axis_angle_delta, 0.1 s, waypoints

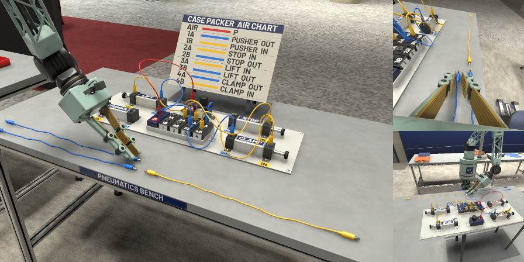R 791 -223 28, 1 -71 -71, -100 -1 0, 21. Camera 128 -725 567, 80 34 -49, 41 -91 3

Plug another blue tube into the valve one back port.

position: 0.0 0.1 0.1; rotation: 0.12 -0.69 0.72 0.1; gripper: 0.0
